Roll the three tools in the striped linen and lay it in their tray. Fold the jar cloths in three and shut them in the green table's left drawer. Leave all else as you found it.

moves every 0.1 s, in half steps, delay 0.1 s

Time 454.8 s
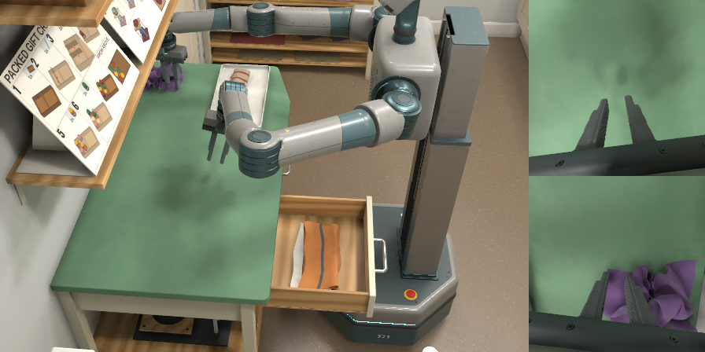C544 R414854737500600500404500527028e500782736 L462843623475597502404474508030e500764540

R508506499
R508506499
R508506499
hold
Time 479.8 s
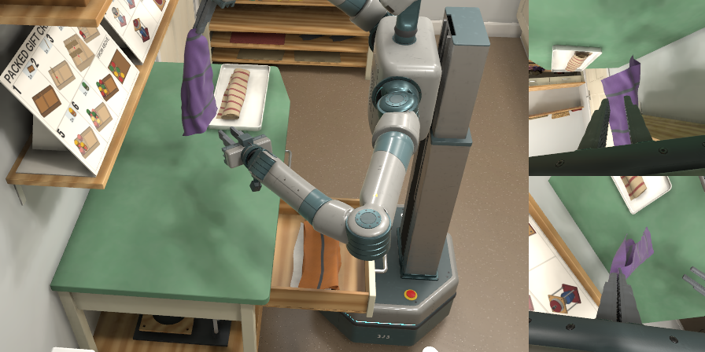C544 R454743650460592503565531430003e516714718 L473802608456526586411500454026e562779489

hold
hold
hold
hold
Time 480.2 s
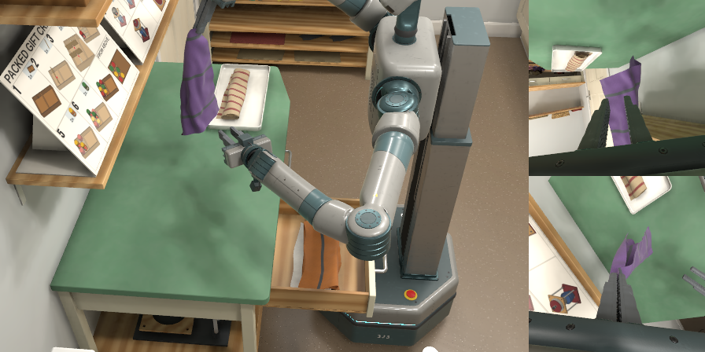C544 R454743650460592503565531430003e516714718 L473802608456526586411500454026e562779489

hold
hold
hold
hold
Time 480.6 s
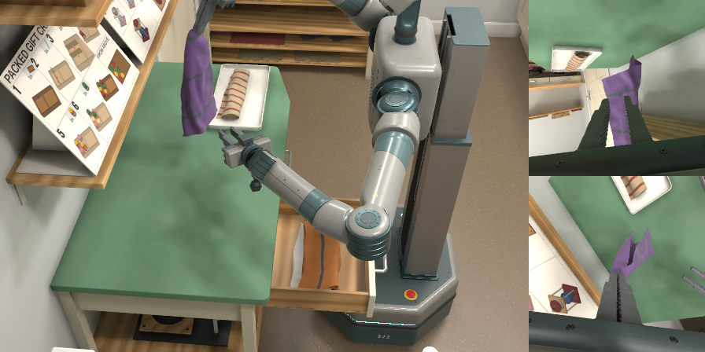C544 R454743650460592503565531430003e516714718 L473802608456526586411500454026e562779489

hold
hold
hold
hold
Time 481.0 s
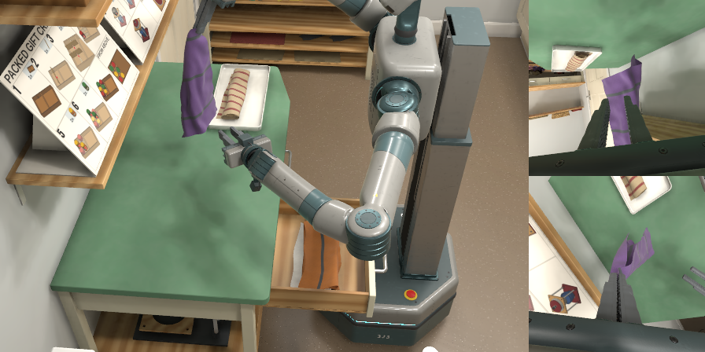C544 R454743650460592503565531430003e516714718 L473802608456526586411500454026e562779489

hold
hold
hold
hold
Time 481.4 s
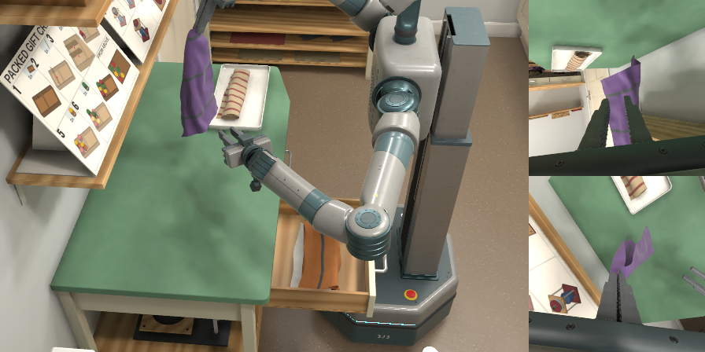C544 R454743650460592503565531430003e516714718 L473802608456526586411500454026e562779489

hold
hold
hold
hold
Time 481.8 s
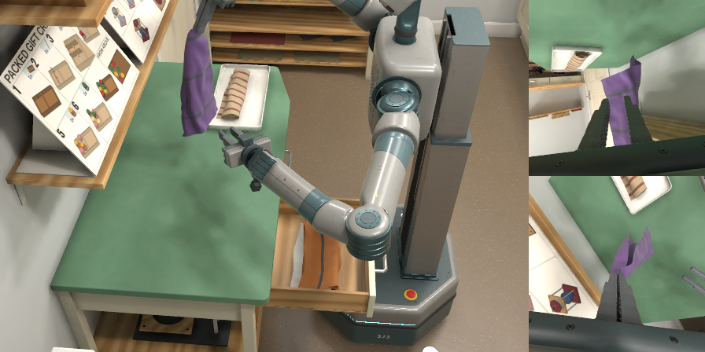C544 R454743650460592503565531430003e516714718 L473802608456526586411500454026e562779489

hold
hold
hold
hold
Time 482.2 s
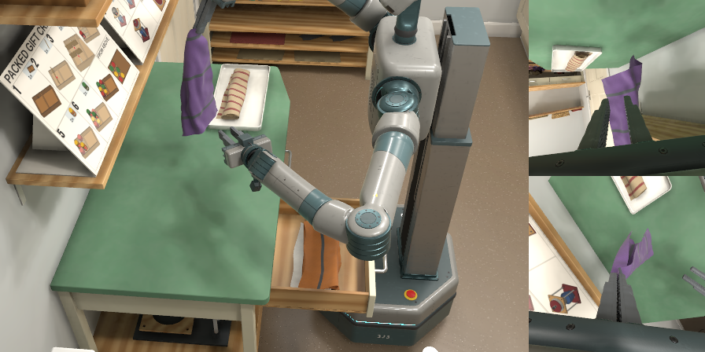C544 R454743650460592503565531430003e516714718 L473802608456526586411500454026e562779489

hold
hold
hold
hold
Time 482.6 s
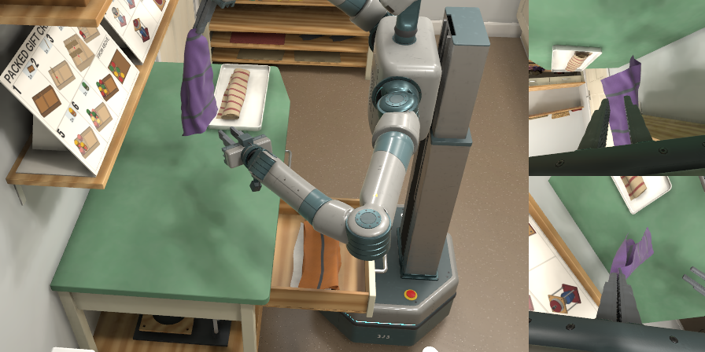C544 R454743650460592503565531430003e516714718 L473802608456526586411500454026e562779489

hold
R502498502500502500500 L502496504
R502498504498504500500 L503496508
R502498504498510502500 L505496510
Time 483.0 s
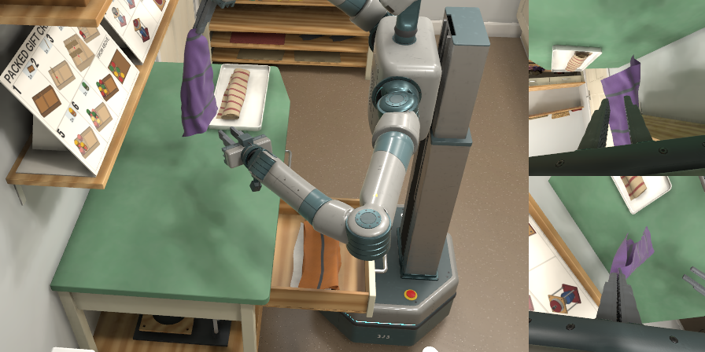C544 R454743650460592503564531430003e516714718 L473801608456526586411500454026e562779489

R502500506498512502500 L505496512
R502500506498516500500 L505494514
R502500506498520500500e507488485 L503494516
R500502506498524500500e515478483 L504494520
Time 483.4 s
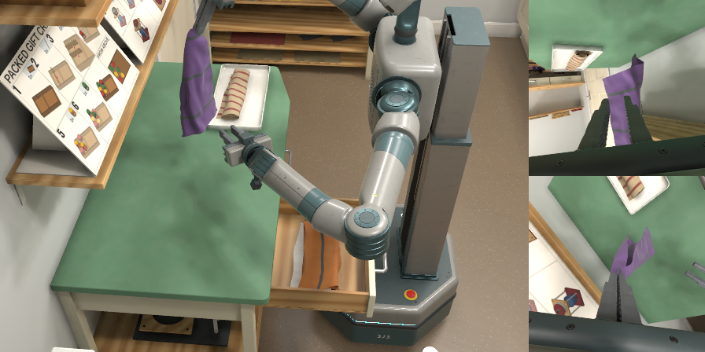C544 R454743650460591505559530425003e516714718 L474801609456526586411500454026e561779489

R501500508498528502500 L506494522
R503500508498528502500 L508492521500498500500
R503502510496528502500 L506492522
R501502510496528502500 L504492522
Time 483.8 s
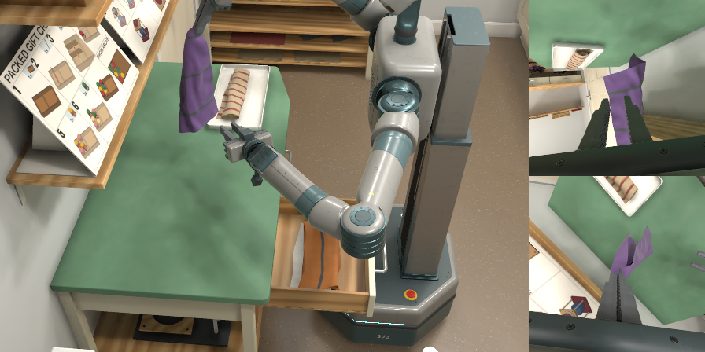C544 R454743651461591511546530416003e519710715 L474800612456526586411500454026e559778490

R501502510496530502500 L504494524
R503500508498530500500e510488473 L506492524e481486508
R502500506498530500500e518480470 L508492521
R502500506498530502500 L508492521
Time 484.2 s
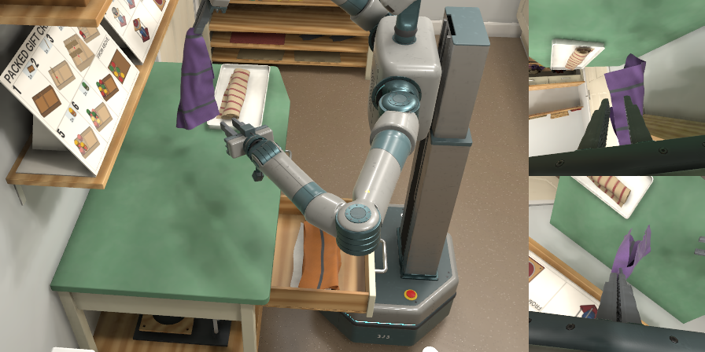C544 R453744653462591516529528409003e519710712 L474800616455526586411500454026e556777491

R503502508496530502500 L506494522
R503502508496528502500 L504494522498498500500
R501502510496528502500 L504494522
R503502510498528502500 L506494522
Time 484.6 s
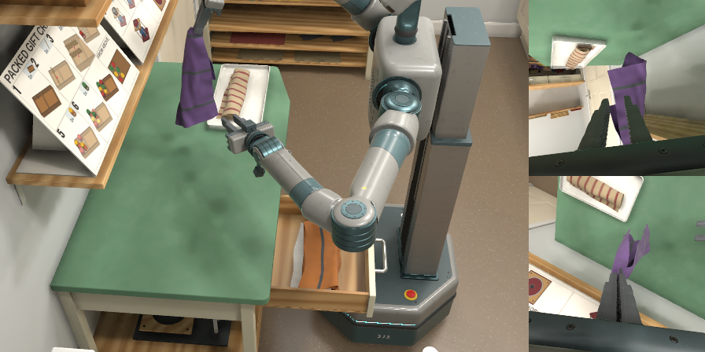C544 R453745653465591521511526404003e521707708 L475799619455526585412500453026e553775492

R503502508498530502500e506496471 L508494521
R502502506496530500500e511488467 L508494521
R502500506496530502500 L506494522
R503500508496530502500 L506494524
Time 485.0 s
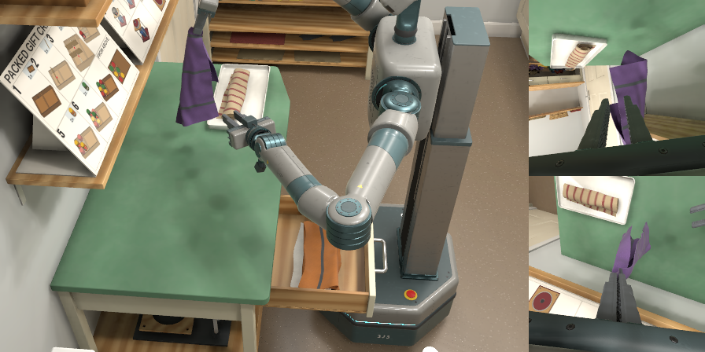C544 R453746654469591526493525403003e522706704 L475798622454527585412500453026e551775493

R503502508496528502500 L506494524500498500500
R503502508496528500500 L506494524
R505502508498528500500 L506492522
R505502508498530502500 L506494522
